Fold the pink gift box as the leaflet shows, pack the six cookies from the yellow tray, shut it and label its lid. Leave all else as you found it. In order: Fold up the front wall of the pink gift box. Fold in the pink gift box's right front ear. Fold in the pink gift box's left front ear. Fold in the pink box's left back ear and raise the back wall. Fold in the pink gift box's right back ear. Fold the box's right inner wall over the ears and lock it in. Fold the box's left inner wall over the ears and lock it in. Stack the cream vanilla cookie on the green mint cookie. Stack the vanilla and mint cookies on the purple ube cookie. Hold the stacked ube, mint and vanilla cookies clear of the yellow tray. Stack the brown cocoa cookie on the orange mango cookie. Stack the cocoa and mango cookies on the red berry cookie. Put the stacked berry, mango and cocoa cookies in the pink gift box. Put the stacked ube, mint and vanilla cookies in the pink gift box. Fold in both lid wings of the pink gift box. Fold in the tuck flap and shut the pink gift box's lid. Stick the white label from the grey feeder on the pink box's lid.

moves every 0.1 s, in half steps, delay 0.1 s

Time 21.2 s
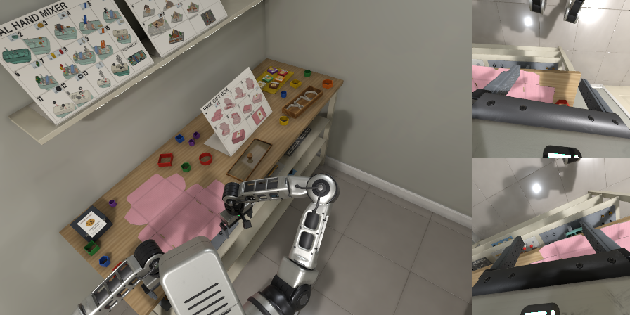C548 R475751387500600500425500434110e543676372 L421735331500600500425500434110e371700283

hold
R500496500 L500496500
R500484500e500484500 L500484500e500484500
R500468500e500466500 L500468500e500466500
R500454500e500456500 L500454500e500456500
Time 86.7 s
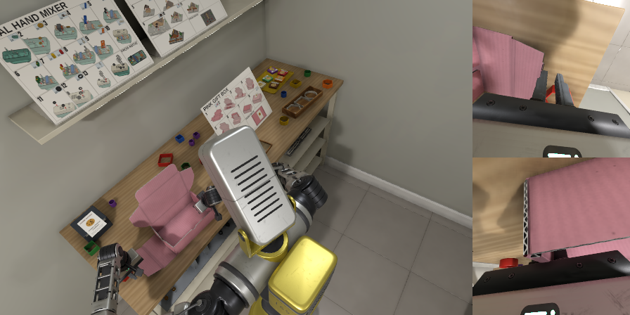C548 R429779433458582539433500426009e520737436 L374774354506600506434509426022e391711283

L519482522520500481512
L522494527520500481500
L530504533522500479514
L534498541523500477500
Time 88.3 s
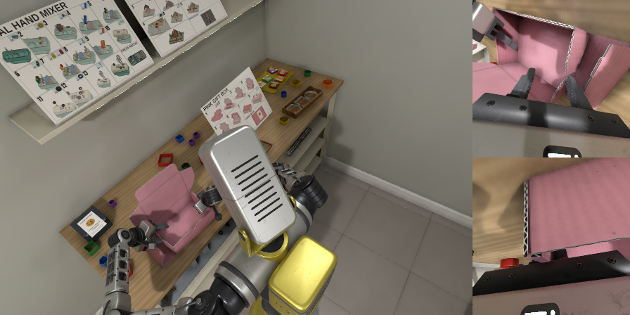C548 R429779433458582539432500427009e520737436 L396767393539579547447561442059e393720297

L498508508487490532500
L498510508487490532500
L496510505488492534497
L495512505490492535500
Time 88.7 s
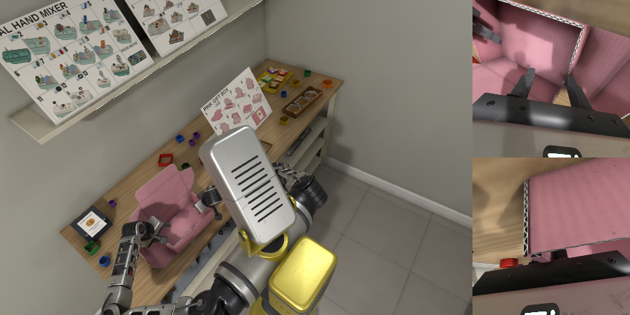C548 R429779433458582539432500426009e520737436 L396769395515590541439541432059e392716300

L495512505492492535497
L493512502494494536500
L493512502496496536496
L491514502499496535500
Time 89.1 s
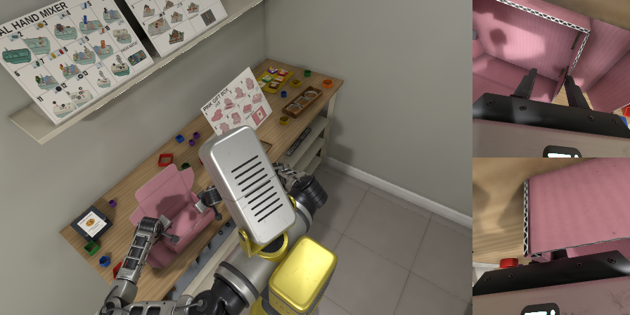C548 R429779433458582539432500426009e520737436 L395771395489592537434521428049e392715303

L492514500500496535496
L489520495502496536500e504506509
L490524493502498536487
L491522493498500531500
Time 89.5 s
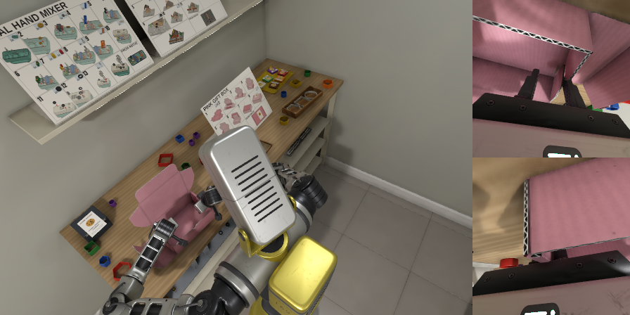C548 R429779433458582539432500426009e520737436 L393774394464586537433503426033e392716306

L495518495494500523482
L494516492492500512500
L494516490498500501486
L494514490510500488500
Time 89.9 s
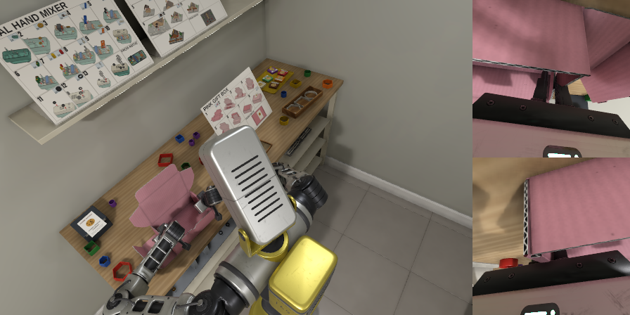C548 R429779433458582538433500426009e520737436 L392775393451580535433491426005e393718308

L496514491516500482500
L498514491502500494500
L500516494485500508500
L501516496485500508500
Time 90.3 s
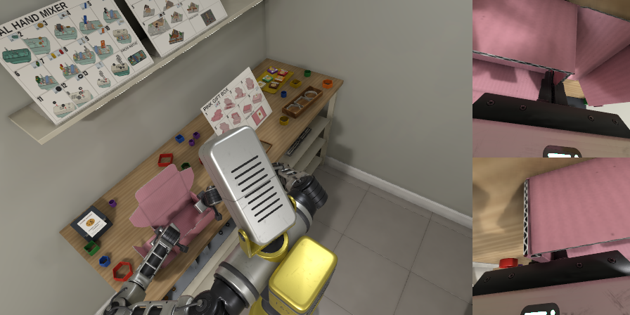C548 R429779433458582538433500426009e520737436 L391775392455580539433499426003e393718303

hold
hold
R502522501501500502506 L499508496499502496506
L499500498503502490515
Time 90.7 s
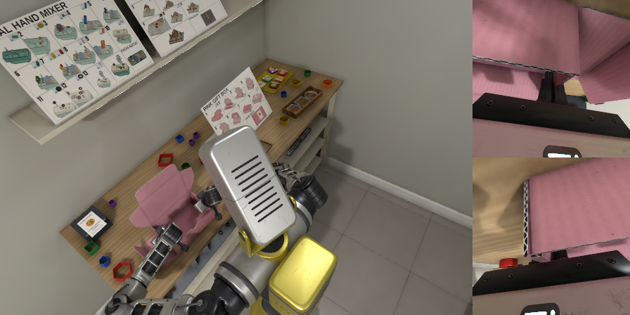C548 R429779433458582538433500426009e520737436 L391775393453580538433496426003e393718305

L499496498502500492511
L500484500499500496500
L502452494490500491500e489466503
L500422485482500483500e482444503
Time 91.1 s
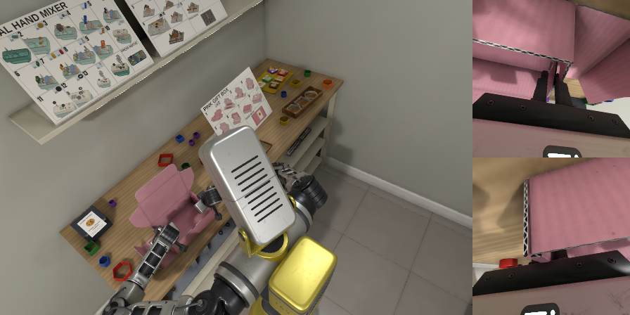C548 R429779433458582538433500426010e520737436 L391773392458582538433500426014e392717303

L490424470477500477500
L474446451474500474497
R502522501504500501500 L456472434473498472500
L442492424474498474500
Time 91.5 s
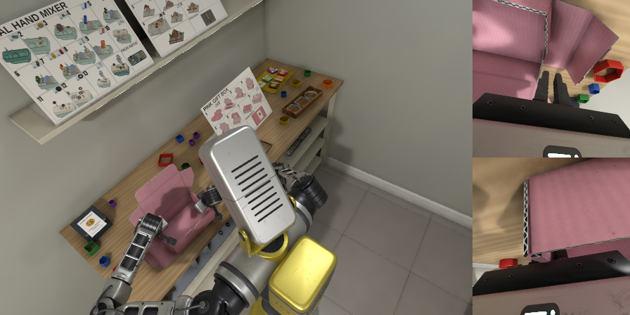C548 R429779433458582538433500426010e520737436 L388759384472593524433499426011e389707301

L436502418473500476500
L439508421473500476497
L455536440477500479500
L471568461482500483500
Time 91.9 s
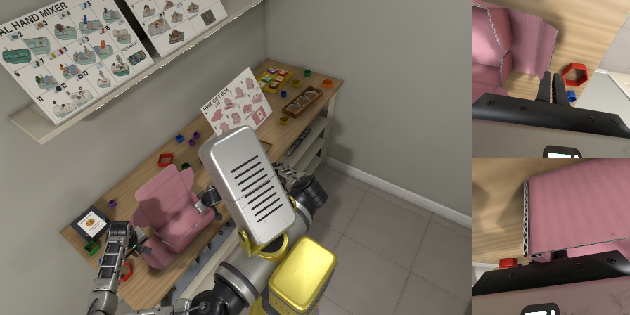C548 R429779433458582539433501426010e520737436 L375759366490599506433497426006e389703292

L488592484487498488500e505528518
L498594499491498493500e506528522
L501562504
L499524502500500500504
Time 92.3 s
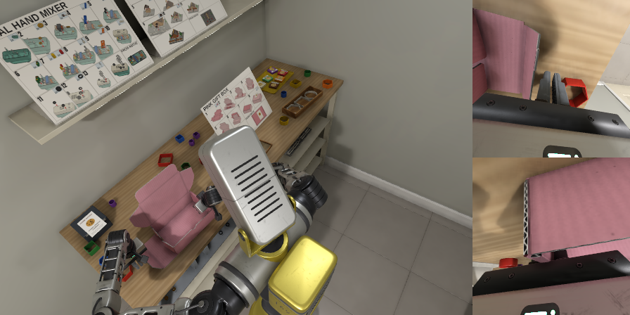C548 R429779433458582539433501426010e520737436 L374778363498600497433496426006e389709295

L499502502502500501504
L499500502500500500504
L499502502500500500497
hold
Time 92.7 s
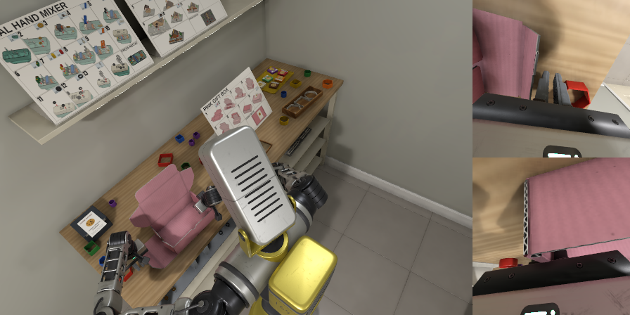C548 R429779433458582539433501426010e520737436 L373778363498600497433496426009e390710295

hold
hold
L510510517
L522520533
L527520537
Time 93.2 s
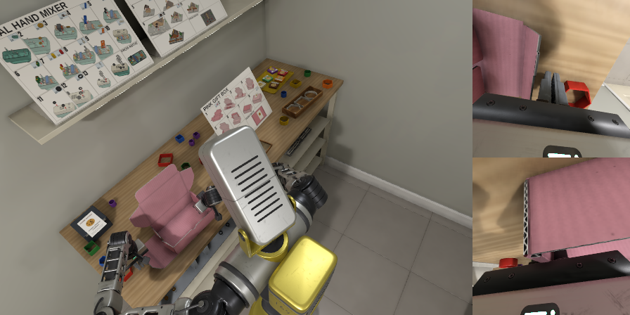C548 R429779433458582539433501426010e520737436 L374779364498600498433497426004e390710296

L525514530
L520510524
L519504522
L512494516503500497500
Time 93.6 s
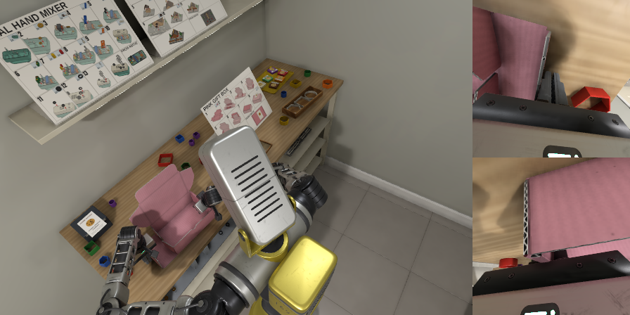C548 R429779433458582539433501426010e520737436 L380782371498600498433497426003e391713302

L509486513506502493500
L509480513514502485500
L512476516522500479500
L515474519528500475500
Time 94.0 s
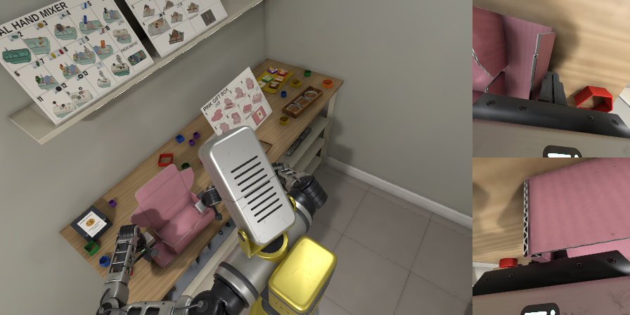C548 R429779433458582539433501426010e520737436 L381780372502600501433502426001e391712301

L519474522530500473500
L524478527530502473500
L527480530528502475500
L529486531522502479500
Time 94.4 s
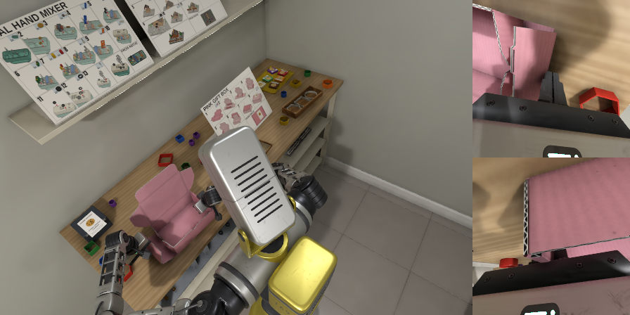C548 R429779433458582539433501426010e520737436 L382774374518596520436527428000e391713294

L530492533516500486508
L532500534508500492500
L533508536504500495506e501504519
L532518534
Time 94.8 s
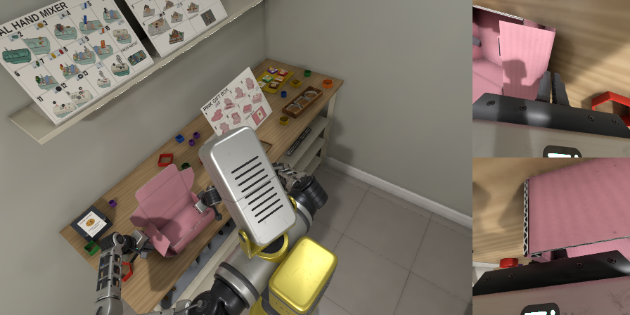C548 R429779433458582539433501426010e520737436 L386769378527591532439542432006e391714292

L527526528498502499505
L515516519
hold
hold
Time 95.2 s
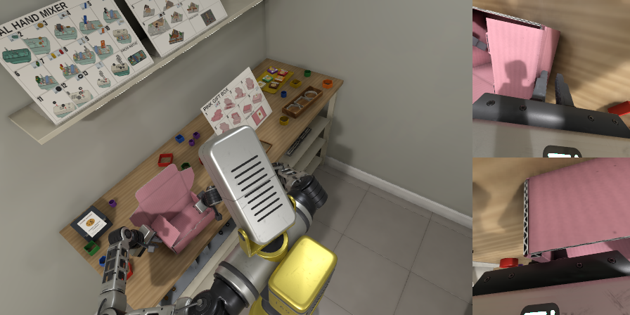C548 R429779433458582539433501426010e520737436 L391771384529591531439542433016e391715296

hold
R500522500501500502490 L493492502503500497500
L487482503506500493506
L487478501511498491500
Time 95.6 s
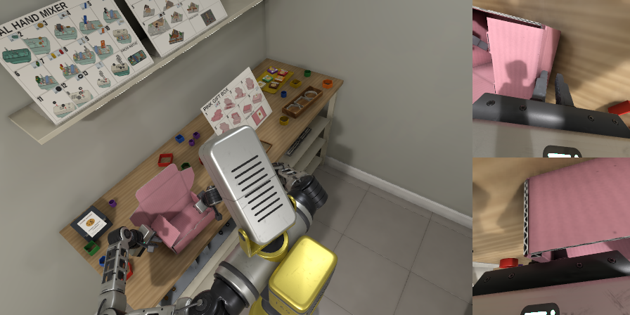C548 R429779433458582538433500426009e520737436 L391769384530590532440544434016e391715296

L493480502513498489511
L502488507514500485500
L510496515517500484514
L515506521520500481500
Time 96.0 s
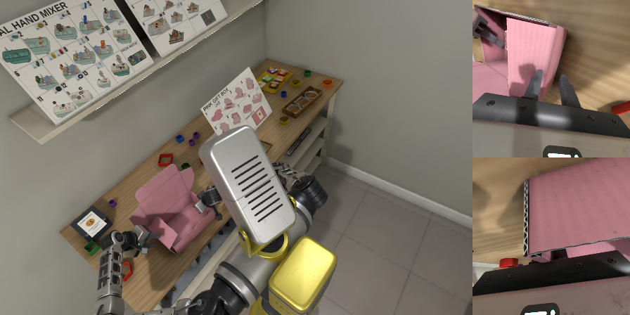C548 R429779433458582539433501426009e520737436 L390765384537583541444556438045e391715293

L517508528522500479513
L523508536
L526506541499500502500
L516506531491496516500
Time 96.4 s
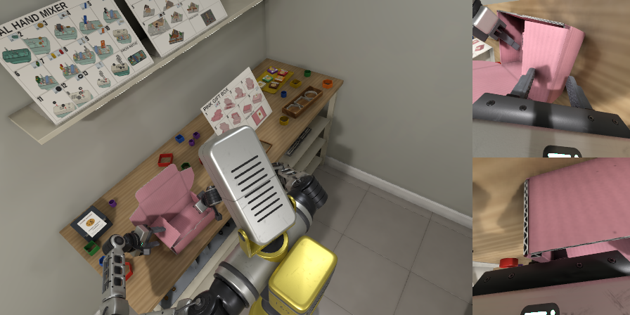C548 R429779433458582539433501426009e520737436 L395766391545573550451568445059e393720294

L506508516486492527500
L500508508485490531500e489472509
L500510508485490531500
L498512508487492532500
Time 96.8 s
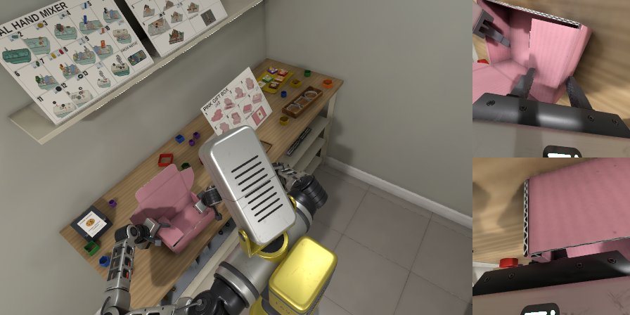C548 R429779433458582539433501426009e520737436 L396768394527585544442551436059e392717298

L496512507490492535497
L494512507492492535500
L494512507493492533497
L493514504493494533500
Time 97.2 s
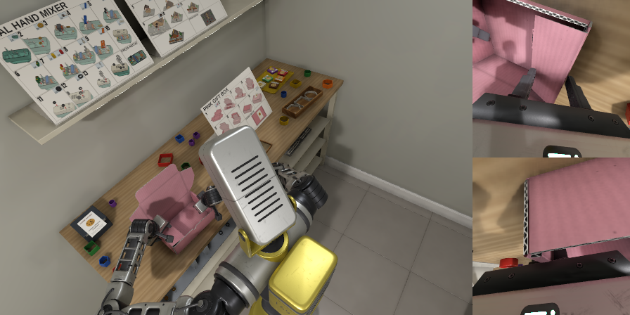C548 R429779433458582539433501426009e520737436 L396770395502592539436531430054e391714301

L493514502496496536496
L491516502498496537500
L491518502500496535495
L490522497503496534500
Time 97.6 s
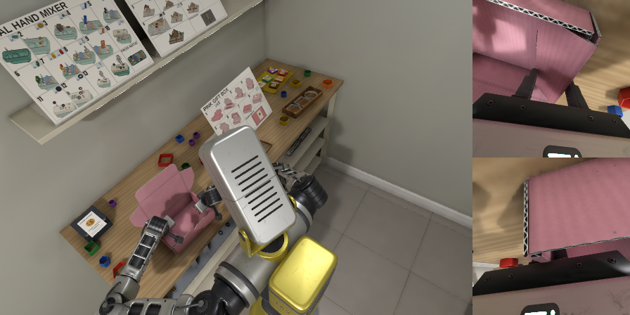C548 R429779433458582539433501426009e520737436 L394772395475590536433511426046e391713305

L490526491503498534490e505512505
L492526492498500531487
L493522494494500523478
L491516493492500512500
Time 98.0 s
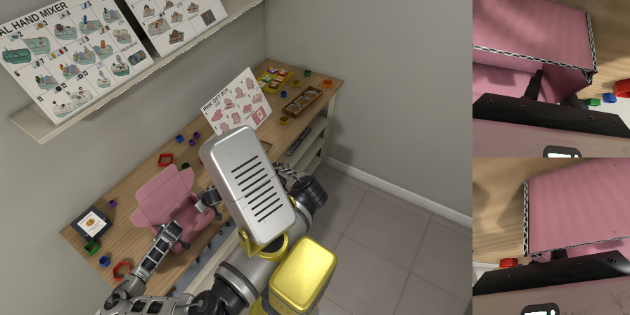C548 R429779433458582539433501426009e520737436 L393775394454581536433495426029e393716307

L497516497498500501490
L497514497507500490490
L497512495515498483490
L495510495501498496492
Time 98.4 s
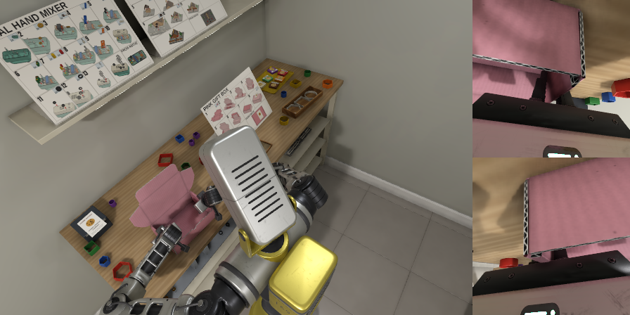C548 R429779433458582539433501426009e520737436 L392776393457581540432500426016e392716305

L495510495485498510493
L495508496484500512494
L497508497492500506494
L498508499495498503494
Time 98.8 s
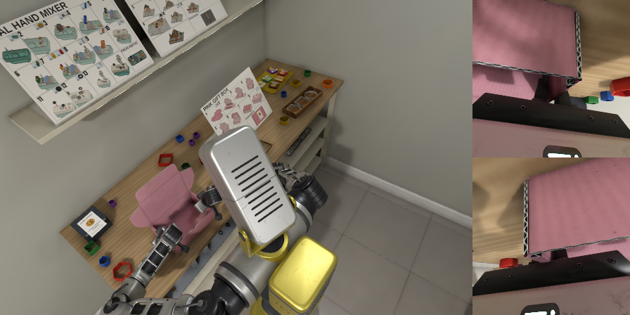C548 R429779433458582539433501426009e520737436 L391776392453580537433495426011e393717305

hold
hold
hold
L498506499
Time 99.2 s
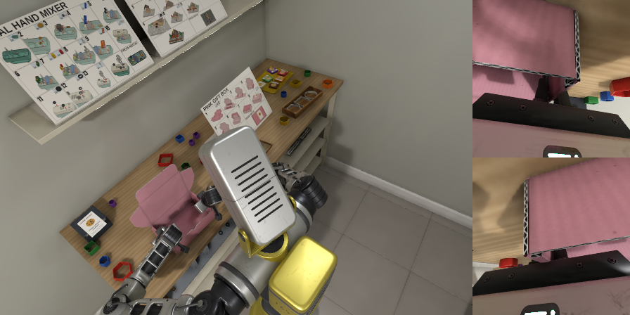C548 R429779433458582539433501426009e520737436 L391776392454580537433496426010e393717305

hold
hold
hold
hold
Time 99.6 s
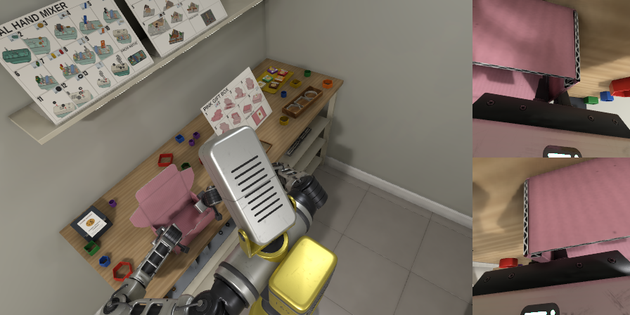C548 R429779433458582539433501426009e520737436 L391777392454580537433496426010e393717305

L500518500496498501506
L501528498
L501534498496498501500
L501532498496500499506
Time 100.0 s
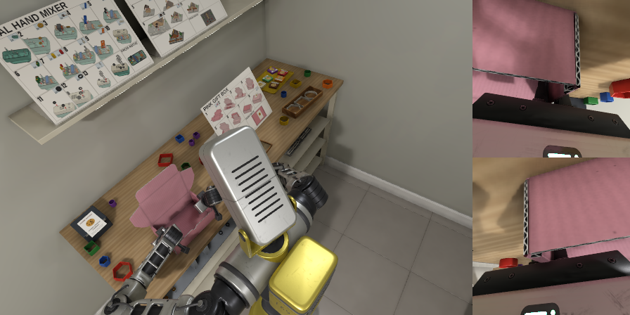C548 R429779433458582539433501426009e520737436 L391778392453580538433496426011e393717305

L501528498
L501528498496500501500
L501528498493500504500
L499528498492500506500
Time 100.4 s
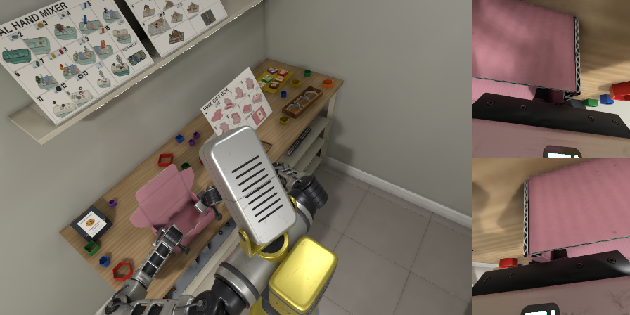C548 R429779433458582539433501426009e520737436 L391779392454581537433496426011e393718305

L499526498490500507500
L499526496490498507514
L501528496490498506503
Le504504516
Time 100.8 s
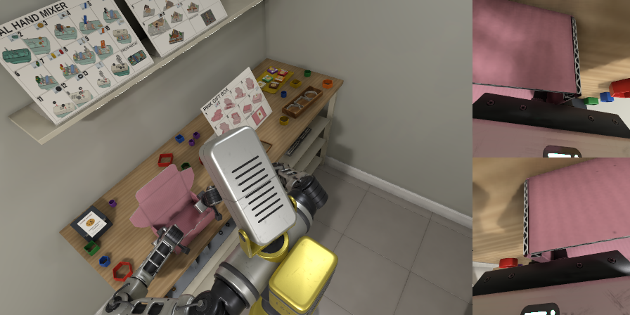C548 R429779433458582539433501426009e520737436 L391779391452581534432491427025e393718306

L502522499497498503496
L502520501499498502500
L502518501509498496500
L503516503517498490496
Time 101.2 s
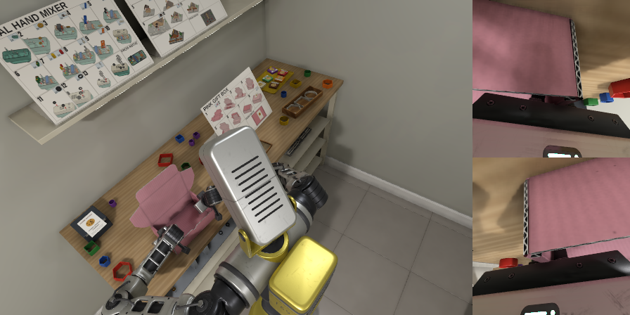C548 R429779433458582539433501426009e520737436 L391780391453582533432491427017e393717308

L501516498513496491500
L499516498507498498496
hold
L499518498501500502497
